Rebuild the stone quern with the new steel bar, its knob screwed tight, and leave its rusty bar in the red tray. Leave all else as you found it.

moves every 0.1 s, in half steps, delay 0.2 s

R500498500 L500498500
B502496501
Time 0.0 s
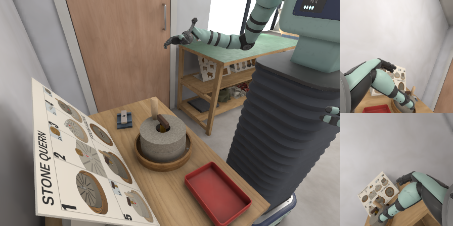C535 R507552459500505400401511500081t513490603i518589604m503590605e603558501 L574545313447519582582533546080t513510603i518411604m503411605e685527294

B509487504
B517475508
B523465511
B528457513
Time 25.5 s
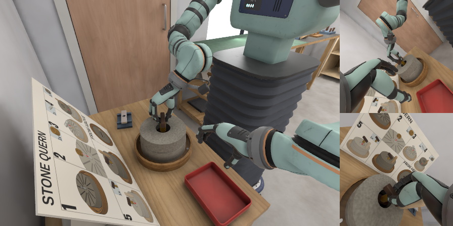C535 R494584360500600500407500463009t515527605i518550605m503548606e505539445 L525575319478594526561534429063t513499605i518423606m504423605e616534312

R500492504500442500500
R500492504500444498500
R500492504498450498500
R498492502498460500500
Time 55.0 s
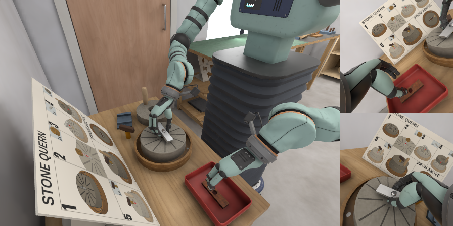C535 R494597360511595471415494448016t513523605i519553606m504549604e511552460 L531597316485598514587506550036t513485605i518437605m504436605e631550328

R500496504t500499500i500502500m500502500
Rt500498500i500502500m500503500
R500492502t500498500i500503500m500503500
R502480502t500492500i500510500m500511501
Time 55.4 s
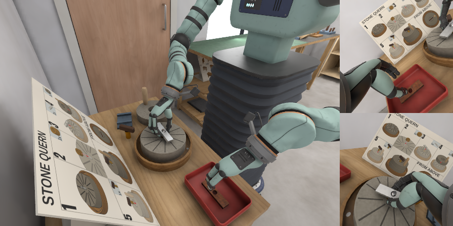C535 R494597360511595471415494448020t513521605i519555606m504551604e511552460 L531597316485598514587506550036t513485605i518437605m504436605e631550328

R502468502t500494500i499509500m500512501
R500466502t500497500i499506499m500510500
R500470502m500504500e488492499
R500480502
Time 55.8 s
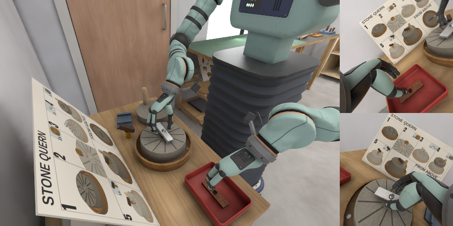C535 R494591360511595471415494448036t513515604i518563605m504564605e510551460 L531597316485598514587506550036t513485605i518437605m504436605e631550328

R500490504
hold
hold
hold
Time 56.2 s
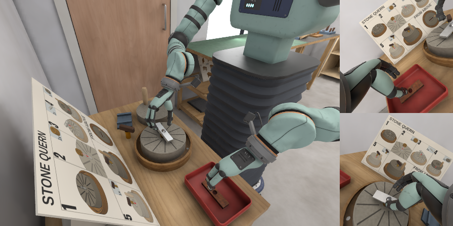C535 R494590360511595471415494448036t513515604i518564605m504564605e509550460 L531597316485598514587506550036t513485605i518437605m504436605e631550328

R502496502
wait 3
R502502518
R506506532
R506506534
R506508530
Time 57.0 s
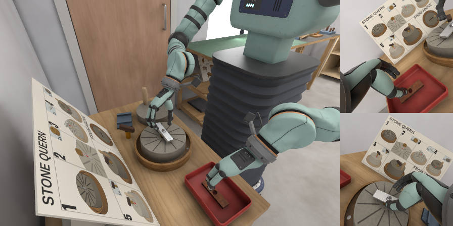C535 R494590362511595471415494448036t513515604i518564605m504564605e509552463 L531597316485598514587506550036t513485605i518437605m504436605e631550328

R502510518
R501510506
R502510502
R502508502
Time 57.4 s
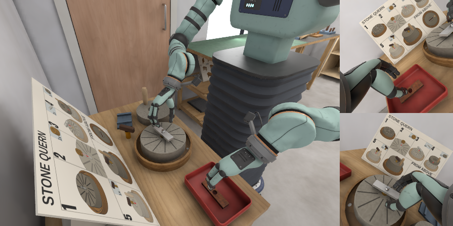C535 R495593367511595471415494448036t513515604i518564605m504564605e510553467 L531597316485598514587506550036t513485605i518437605m504436605e631550328

R500498502
R500486504
R500476504m499499500
R500472502
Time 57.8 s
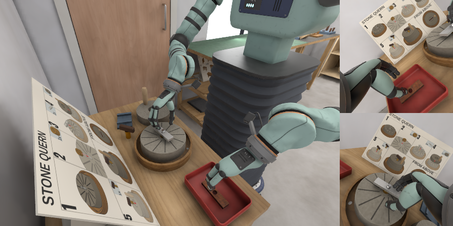C535 R495594367511595471415494448036t513515604i518564605m504564605e510553467 L531597316485598514587506550036t513485605i518437605m504436605e631550328

R500478502
R500488502
hold
hold
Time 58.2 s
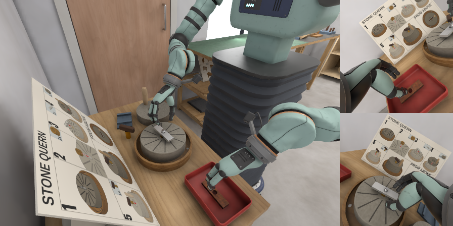C535 R495589367511595471415494448036t513515604i518564605m503563605e510553467 L531597316485598514587506550036t513485605i518437605m504436605e631550328

hold
R500496502
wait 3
R493480511500498502500t500498500i500502500m501502500 L500472502t500505500i500495500m500495500
R481462525501494506500e474484521 L500450502500502500500t500510500i500489500m500489500
R457462548501490510500e459474547 L500448504498512502500t500512500i500487500m500488500
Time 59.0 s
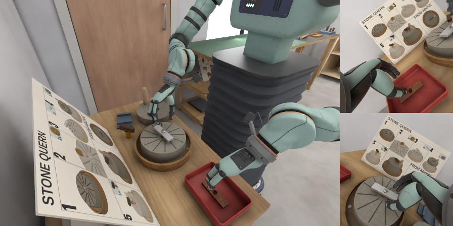C535 R495589367511595472415494447036t513515604i518564605m503563605e509552468 L531597316485598514587506550037t513486605i518436605m504436605e631550328

R436470568502486514500m500501500e454466570 L500454504497522504500i500491500
R427472575500484516500e457458578 L500464502497528506500
R427472575500484518500e461452579 L500470504497532506500
R427472577502484518500 L499474506495534507500
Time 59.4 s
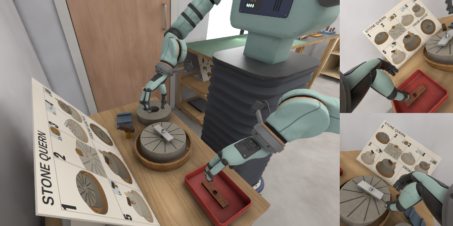C535 R482581380504596473422486439040t513513604i518566605m504565605e500545482 L530586316484598514593510536061t513497605i518423605m504424605e633543321

R427472575502484518500 L496478515495532509500
R427472575502484516500 L483480540497530508500
R427472577502484516500 L470484568497528506500
R427472577502486518500 L460486585497526504500
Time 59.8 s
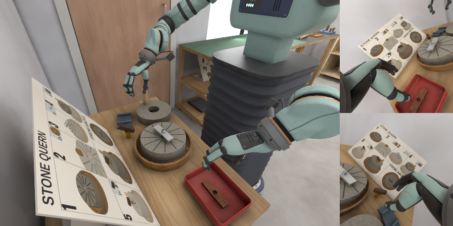C535 R467576395495597474431478431040t513513604i518566605m504565605e494533499 L529581319482597515598516515062t513498605i518423605m504423605e632537317

R429472575502486516500 L457490592497526504500
R441476562502488514500 L457490594497524506500
R457482546499490510500 L457490594499524506500
R477488527501494506500 L459490592499524506500
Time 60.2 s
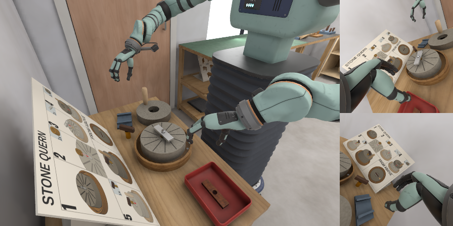C535 R451570412485596475443471423040t513513604i518566605m504565605e492519511 L520579338481597515598520494062t513498605i518423605m504423605e622542319

L459492590497524504500e439526526
L459496590497524504500
R502498500 L457498592499524506500
L459500592499524506500
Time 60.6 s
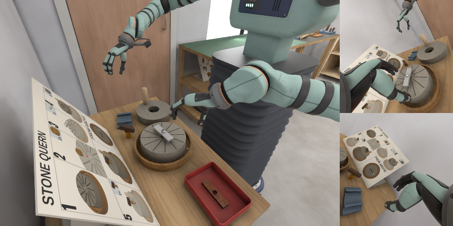C535 R446568416483595475447469421040t513513604i518566605m504565605e491516513 L509579361481597517594523474062t513498605i518423605m504423605e608548324

L459502594497524506500
L459504592497524506500
L459504590497524506500
L460512587497526506500
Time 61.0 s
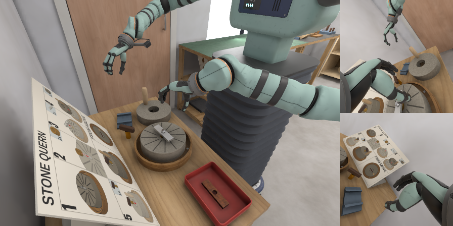C535 R446568416483595475447469421040t513513604i518566605m504565605e491516513 L499580382480596518586526456062t513498605i518423605m504423605e593550332

L465526579497526506500
L478552551497522506500e462504537
L491572523498520504500e481506528
L500568504498514504500e490504517
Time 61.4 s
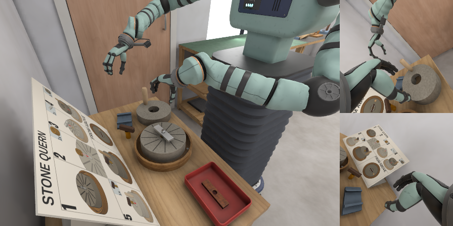C535 R446569416483595475447469421040t513513604i518566605m504565605e491516513 L492585398480596520576528441062t513498605i518423605m504423605e581550340

L504552498498510504500
L504530498
L502510498
L502500500500500500500
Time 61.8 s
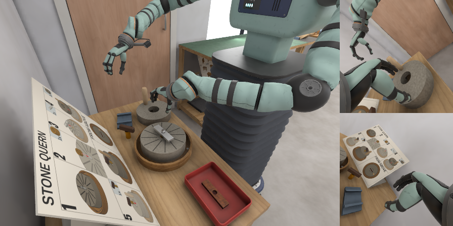C535 R446568416483595475447469421040t513513604i518566605m504565605e491516513 L491599399479596521569529433062t513498605i518423605m504423605e579550343

hold
hold
hold
hold
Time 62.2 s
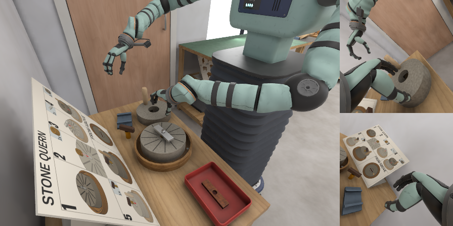C535 R446569416483595475447469421040t513513604i518566605m504565605e491516513 L491600399479596521568529433062t513498605i518423605m504423605e579550343

hold
L504498500
R505496495 L506498497
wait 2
L506514497500502500500
R504498500 L507530495
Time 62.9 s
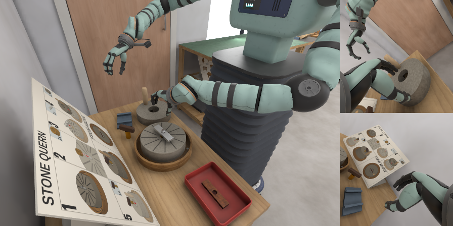C535 R446568416483595475447469421040t513513604i518566605m504565605e491516512 L491600399479596521569529433062t513498605i518423605m504423605e580551343

L506536497
L504534500
L504518500
hold
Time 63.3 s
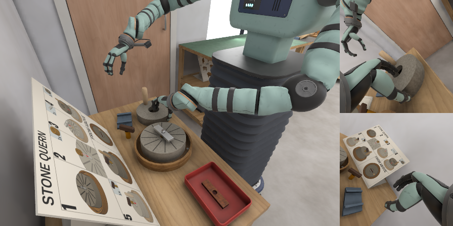C535 R446569416483595475447469421040t513513604i518566605m504565605e491517512 L492608398480596521568529433062t513498605i518423605m504423605e580552346

hold
hold
L502506500t500496500i500504500m500505500
L502512500
L502506500t500496500i500504500m500500499
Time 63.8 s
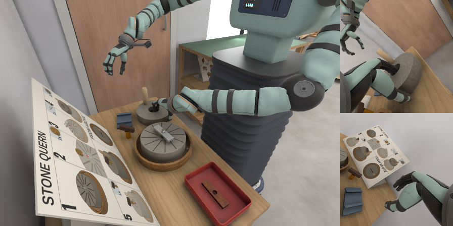C535 R446569416483595475447469421040t513513604i518566605m504565605e491517512 L492609398479596521568529433062t513498605i518423605m504423605e580552347

Lt500496500i500499500m500498500
L504498498t500496500i500499500
Lt500496500
Lt500496500
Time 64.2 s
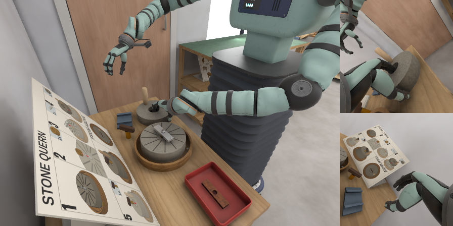C535 R446569416483595475447469421040t513513604i518566605m504565605e491517512 L492611398480596521568529433056t513493605i518425605m504423605e580553347

Lt500496500
Lt500496500
Lt500495499i500504500m500502499
Lt501482497i500513500m500507499
Lt502471493i499521499m500511499
Lt502468491i499523498m500512499
L502494500t502467490i499524497m500513499
L502480500t503466489
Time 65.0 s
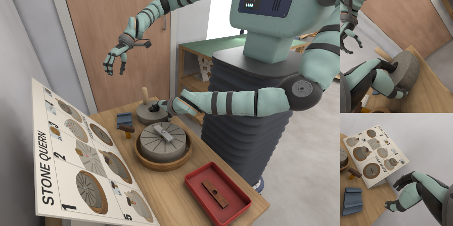C535 R446569416483595475447469421040t513513604i518566605m504565605e491517512 L492611398480596521568529433049t513488604i517427606m504425605e579553347

L502462500
L502444500
L504432500
L506418501
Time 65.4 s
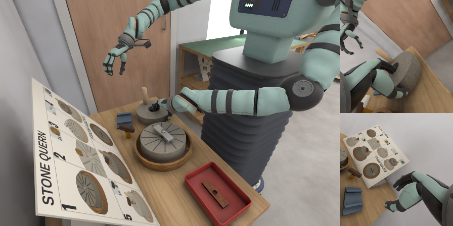C535 R446569416483595475447469421040t513513604i518566605m504565605e491517512 L492607398481596519568527432048t513489604i517429606m504427606e579551344

L506420501
L504428502
L502434500
L502440500
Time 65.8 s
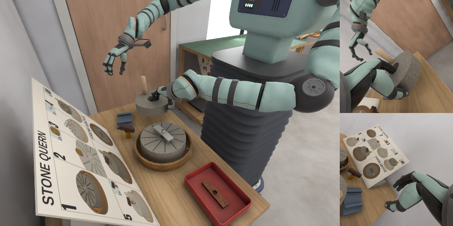C535 R446569416483595475447469421040t513513604i518566605m504565605e491516513 L492591398481596519568527432048t513489604i517429606m504427606e579548339

L504452500
L506468499
L506484499
hold
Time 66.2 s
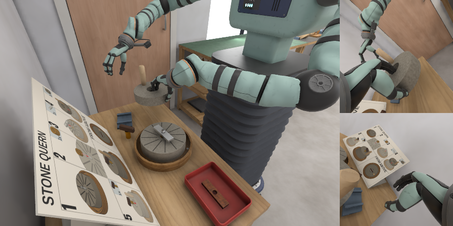C535 R446569416483595475447469421040t513513604i518566605m504565605e491516513 L492583398481596519568527432048t513489604i517429606m504427606e578545336

hold
Rt500502500i500498500m500498500 L508488483502502504500
Rt500505500m500499500 L512488462503504506500
Rt500501500m500498500 L517490442505504505500
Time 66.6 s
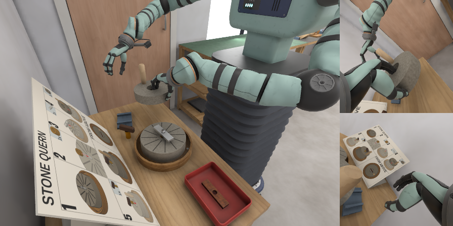C535 R446569416483595475447469421040t513513604i518566605m504565605e491517513 L492583398481596519568527432048t513489604i517429606m505427606e579545335

Rt500504499i500498500 L521490425504504503500t503465490i501521497m498510498
Rt500499500i499500500 L522490417502504504500
R505496495 L524490414502506504500
R511502478504494498500 L524490412502506504500
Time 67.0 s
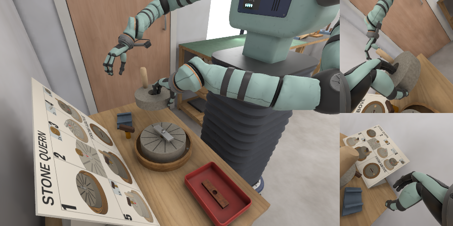C535 R446569416483595475447469421034t513517604i518563605m504563605e491517513 L495583384481596520566527430048t513489604i517429606m504427606e584541326

R519510455509488495500 L522490413502506504500
R526518430515484494500i501500500 L521490411502506504500
R532524414519480492500 L522490413502506504500
R533528407519480492500e469494395 L521494425
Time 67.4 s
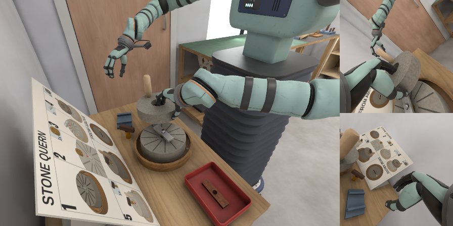C535 R449571409487597478451475417035t513515604i517564605m504563605e487517503 L499583365481596520562527427048t512489604i518429606m504427606e591537320

R535530409517482494500 L518500445504502503500
R534536415513486494500 L511508471502502504500
R532542419512488497500 L505512493
R531548424510490497500 L504506503
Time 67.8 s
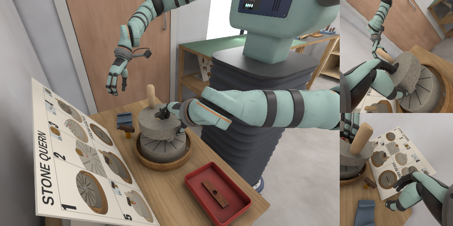C535 R455579388495599491463490408035t513515604i518564605m504563605e483517481 L502585349481596521560528425048t512489604i518429606m504427606e594537318

R526552434508490497500 L502496504
R517550462506492497500
R509542489504494500500 L504490502504500503500
R502526502502498500500 L504490503
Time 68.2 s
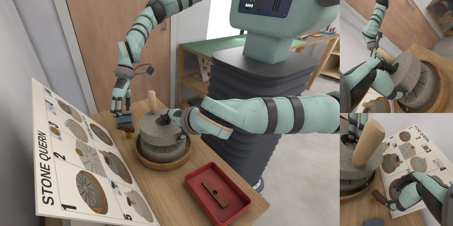C535 R461591373499600498470498404035t513515604i518564605m504563605e487523462 L502588349481596520560527425048t512489604i518429606m504427606e594538319

R502508504500500500500 L502490504504500503500t505465489
hold
L502488504505500505500
R502496504500500500500
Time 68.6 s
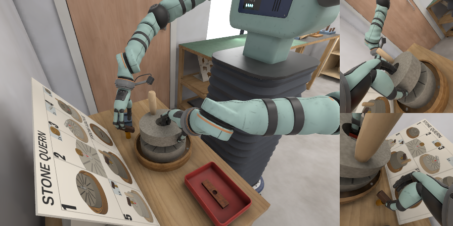C535 R461597372500600500472500404035t513515604i518564605m504563605e488525459 L503588349481596521560528425049t513489604i518429606m504427606e594539320

L502488502504500503500
hold
hold
hold
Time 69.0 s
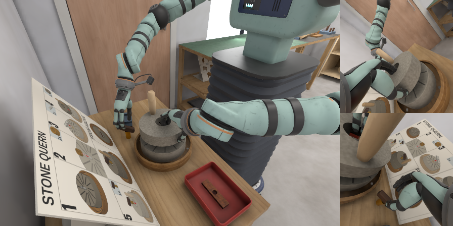C535 R461597372500600500472500404035t513515604i518564605m504563605e488525459 L502588349480596522559529425049t513489604i518429606m504427606e594539320

hold
L504488503
R503494506 L505488505
L503488506
hold
R504496503
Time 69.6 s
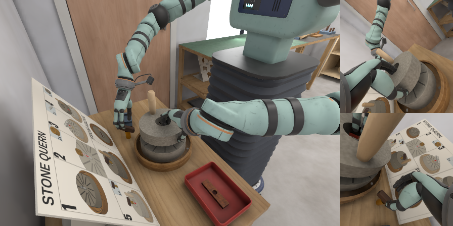C535 R461596372500600500472500404035t513515604i518564605m504563605e488525460 L503588350480596522559529425048t513489604i518429606m504427606e594539320

hold
Rt500502500i500499500m500499500
R502508504500502500500t500505500i500496500m500496500 L504492502
R501524506500504500500m500496500 L504498503502502502500
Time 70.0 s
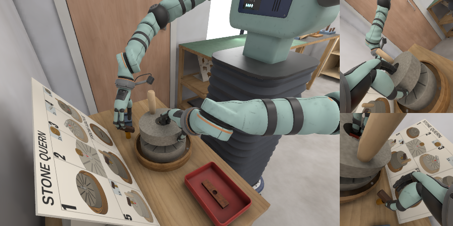C535 R461596372500600500472500404035t513516604i518563605m504563605e488525460 L502588350480596522559529425049t513489604i518429606m504427606e594539320

R501532506500504502500t500505500i500496500m500496500 L504500503
R500530504500504502500t500504500i500496500m500496500 L503498506
R502518502t500504500i500496500m500496500 L501494506502500504500
R502504504498502500500t500504500i500496500m500496500 L498492502
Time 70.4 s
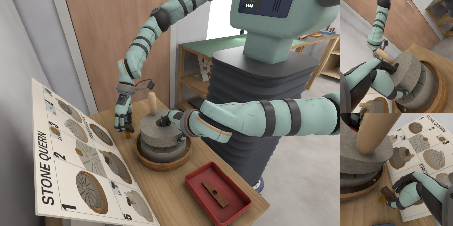C535 R461603373500600500470500405025t513521605i518559605m504558605e491529458 L503590350481596522559529424048t514489604i518429606m504427606e594540321

Rt500504500i500496500m500496500 L500492500t502465490
Rt500504500i500496500m500496500 L502492498
Rt500505500i500496500m500496500 L503490496504498503500
Rt500505500i500496500m500496500 L508488497
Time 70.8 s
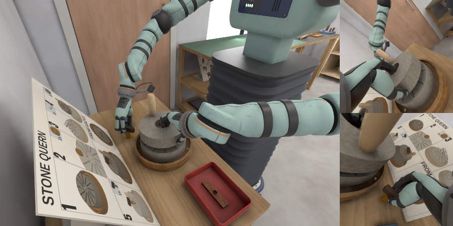C535 R460605373500600500469500405014t513526605i518553605m504553605e491529457 L502591349481596521559528424049t512489604i518429606m504427606e593540321

Rt500503500i500496500m500495500 L510490499505500505500
Rt500502499i499500500m499500500 L508490501t504464489m499510497
Rt501508497i499497499m500499499 L507490505504500503500
Rt501514495i499494497m500498498 L505490505504500503500
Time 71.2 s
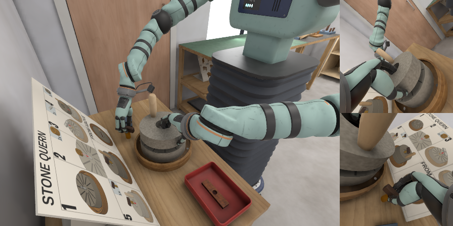C535 R460605373500600500469500405012t513527605i518551605m504550606e491529457 L503591349480595522559530425048t512489604i518429606m504427606e594541321

R504484502t501515495i500492497m500496498 L501492506
R504468503t501513496m500495498 L498492504504500503500
R502462504 L500492502
R502462504 L504494500505500505500
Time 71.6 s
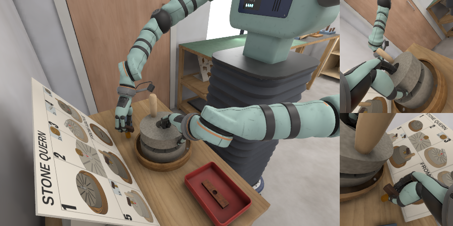C535 R461602373500600500469500405009t513529604i518551605m503551605e490528459 L502592350480595523559530425049t512489604i518429606m504427605e594541322

R504472503 L506494499
hold
hold
hold
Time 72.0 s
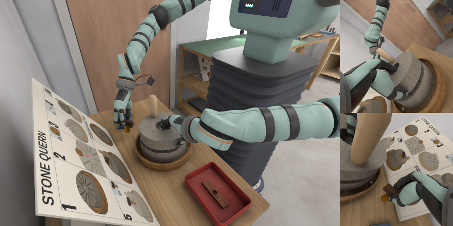C535 R461597373500600500469500405009t513529604i518551605m503551605e488526461 L503593349479595523558531425049t512489604i518429606m504427605e594542322

L502496502504500503500
L502502502
L504500503504500503500
L504496502507500505500
L504496502t505465490
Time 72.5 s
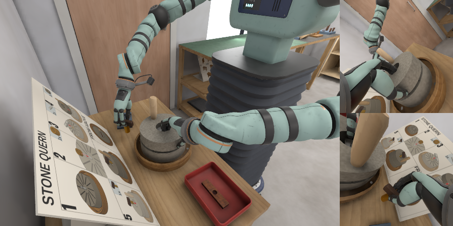C535 R461597373500600500469500405009t513529604i518551605m503551605e488526460 L503595349479595524558532425049t512489604i518429606m504427605e594543323

L504494502
hold
hold
L502498504500500500500t503473494i500516498m499508499
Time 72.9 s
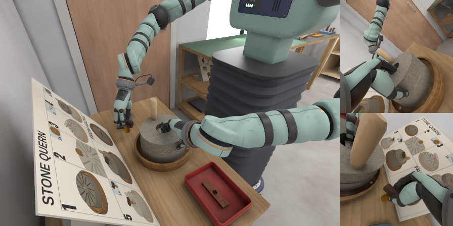C535 R461597373500600500469500405009t513529604i518551605m503551605e488526460 L503596349478594525558534426049t513489604i518429606m504427605e594544324

R502490502 L502496504t501490499i500505500m500503500
R502472502 Lt500501500i500499500m500499500
R502448502 Lt500501500i500499500m500499500
R502422502e475454513 Lt500501500i500498500m500498500
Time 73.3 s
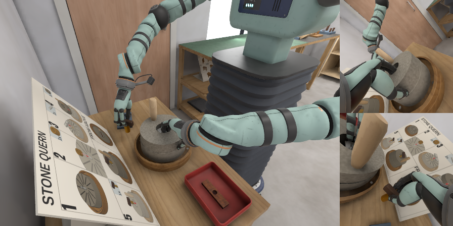C535 R461596373500600500469500405009t513529604i518551605m503551605e488525461 L503596349479595524558532425050t513490604i518428606m504427606e594543324

R502404502t500512496i499492497 L502496502t500501500i500498500m500497500
R502398502 L502494502t500505500i500494500m500494500
R502394502 L502490502t500510500i500492500m500493500
R512396499 L502476502t500508500i500495500m499497500
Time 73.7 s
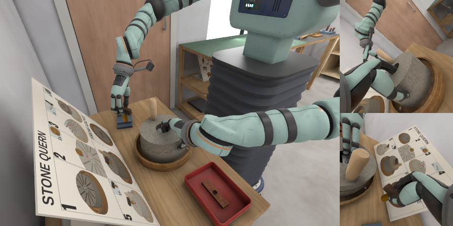C535 R461576373499600499469499405009t513529604i517551605m503551605e482514465 L503595350478594525558533426057t513494604i518424606m504423606e594544324

R525404493502498500500 L504458500t500503500i500499500m499501500
R552430484502492500500 L509444493t500499500i500503500m499503500
R579458472500486500500 L516440482i500504500m500503500
R595480468500484500500 L533454460502498500500
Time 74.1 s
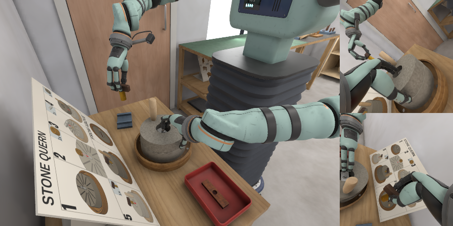C535 R467557371499600500471500404009t512529604i517551605m503551605e480503466 L503587349478594525558533426067t513500605i518420606m503421606e596540320

R595492468500484500500 L549470440t500499500
R593506469500484500500 L556474431502498500500
R583522472500484500500 L556478431502498500500
R554550483500490500500 L556478431502498498500
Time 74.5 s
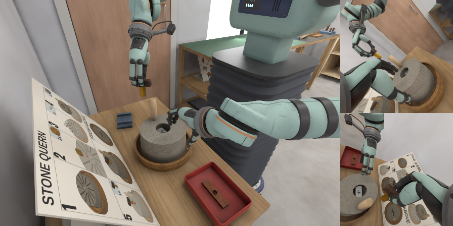C535 R484555364499600500481500402009t512529604i517551605m503551605e481504459 L511580339477594525559534427064t513499605i518423606m503422606e606536314

R526574495 L553478435502498498500
R508578501 L540482451
R502572504 L528486466500498500500
R500556504 L516490482
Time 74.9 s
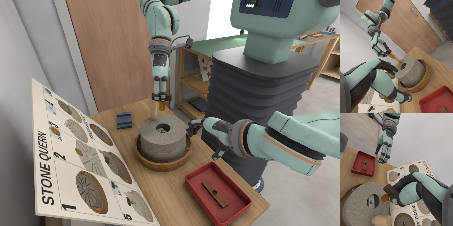C535 R495571360499600500487500401009t512529604i517551605m503551605e485513455 L524576322478594526561535428063t513499605i518423606m503422606e615531311

R500536504 L507494495
R500518504
R500506502
L500496502
